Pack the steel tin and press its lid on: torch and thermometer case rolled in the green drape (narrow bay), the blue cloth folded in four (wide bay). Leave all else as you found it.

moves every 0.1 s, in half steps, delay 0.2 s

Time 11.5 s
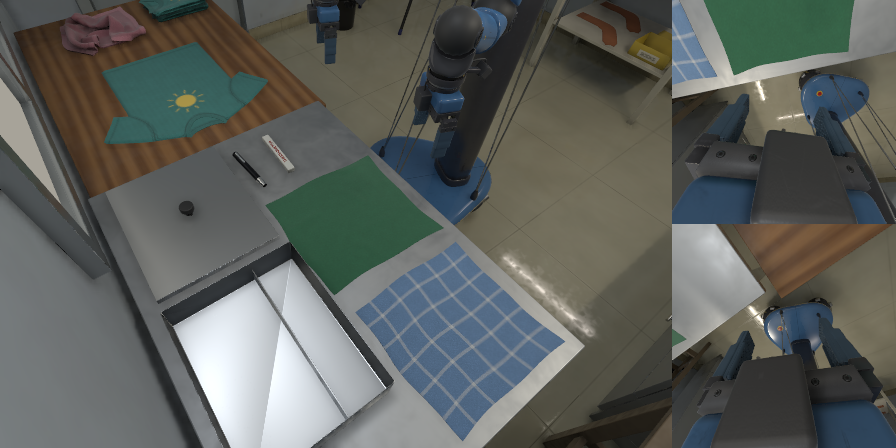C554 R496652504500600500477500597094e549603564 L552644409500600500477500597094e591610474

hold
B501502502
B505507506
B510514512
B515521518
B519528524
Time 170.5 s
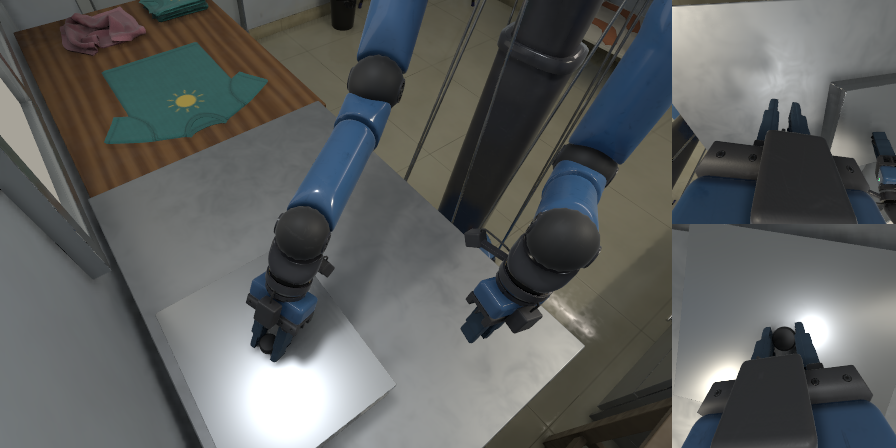C554 R475665303473587459417500556031e520605401 L559654307483598488408480466018e614626374

hold
hold
R501506501
R501502501
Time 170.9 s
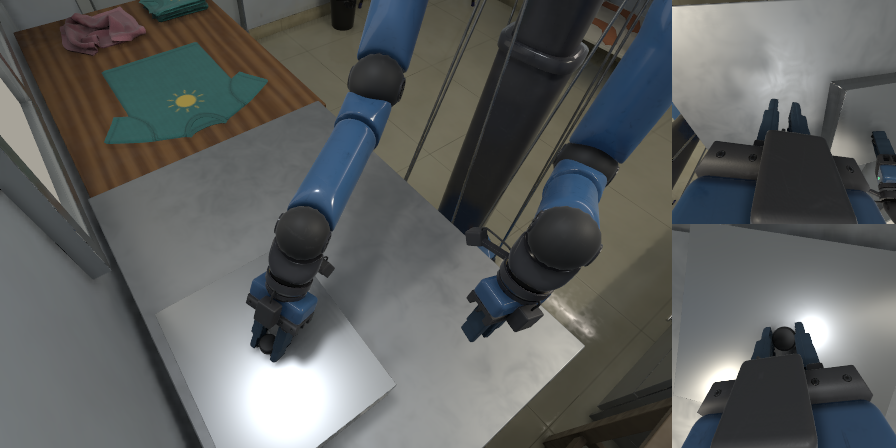C554 R475665303472587459417500556031e520605401 L559654307483598488408480466018e614626374

hold
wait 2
R501504501500500500529
hold
hold
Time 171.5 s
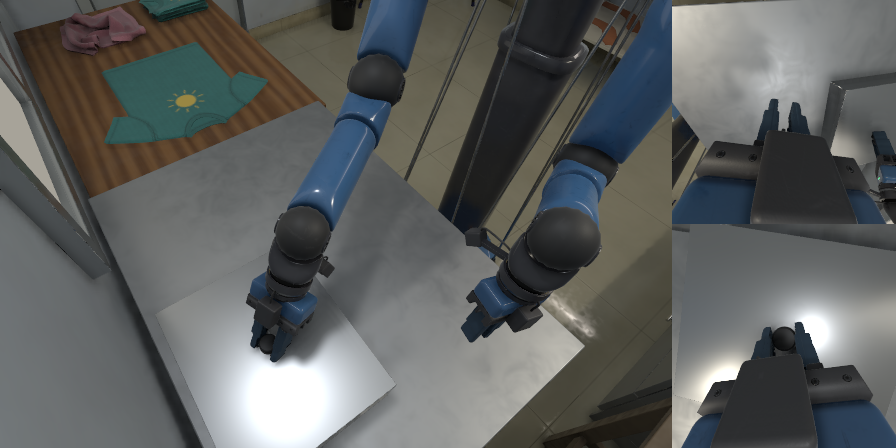C554 R475665303472587459417500556031e520605401 L559654307483598488408480466018e614625374

hold
hold
R499502501
hold
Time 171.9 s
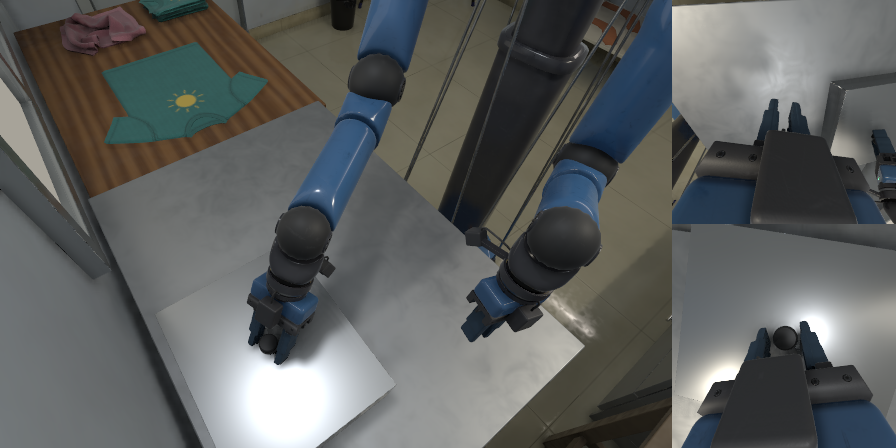C554 R476665303473587459417500556058e520605401 L559654307483598488408480466018e614625374

R496502502
hold
hold
R499498501
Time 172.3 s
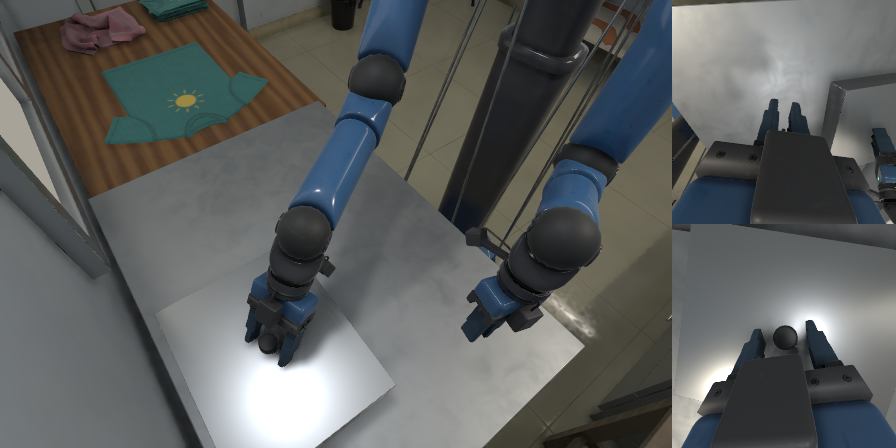C554 R475665303472587459417500556060e520605401 L559654307483598488408480466018e614626374

R505482510
R511462518
R519450527
R524448540 L502498501
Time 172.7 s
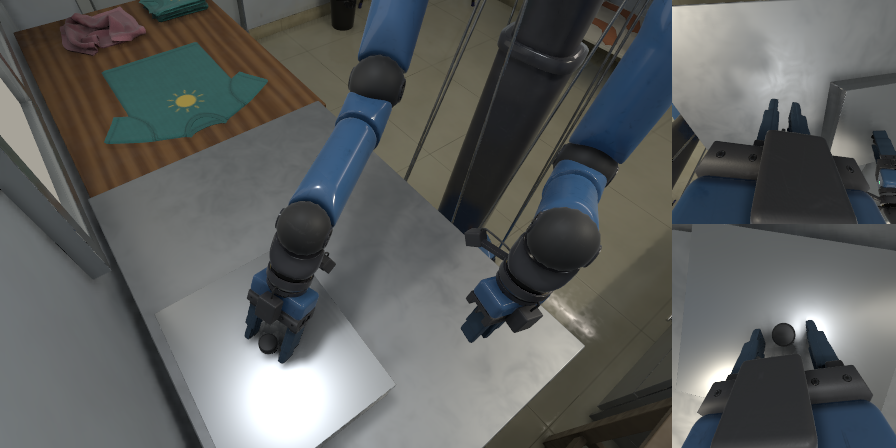C554 R476661305472587459417500556060e521607404 L559654307483598488408480466018e614626374

R528458556501500499500
R532470573
R532480584
R531488589503500500500
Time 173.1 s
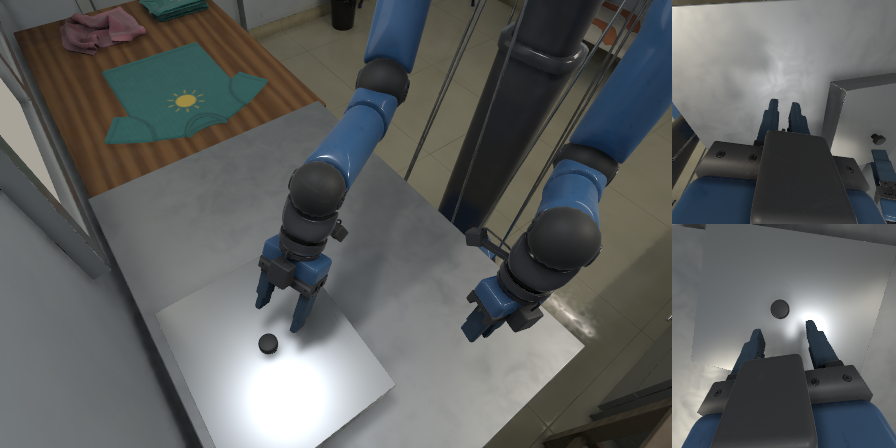C554 R482652318473587459417500556060e526615415 L559654307483598488408480466018e614626374

R531492592
R533492590
R532490587501500499500
R531490583
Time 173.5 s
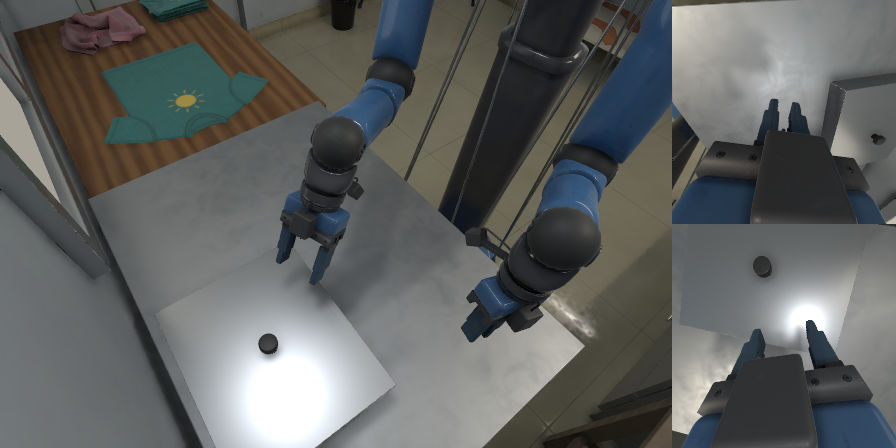C554 R489649337473588460417500556060e532622432 L559654307483598488408480466018e614625374

R524494567
R516496546503502500500
R509498524
hold
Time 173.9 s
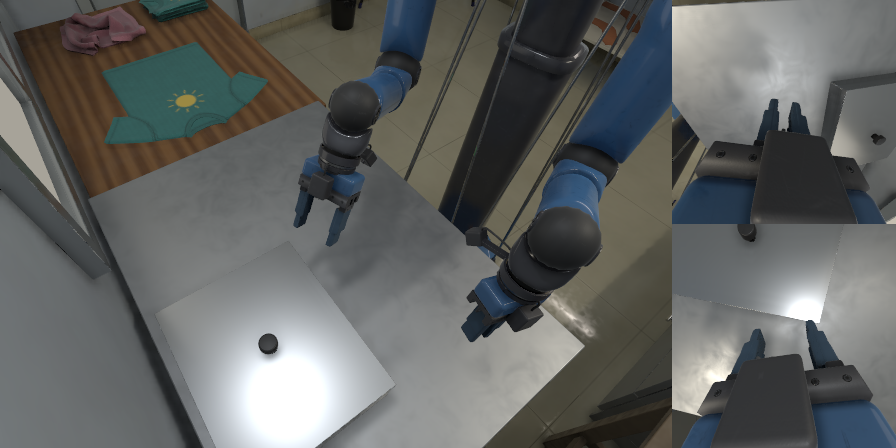C554 R494647352473588461417500556060e537625444 L559654307483598488408480466018e614625374

R500502500
hold
hold
hold
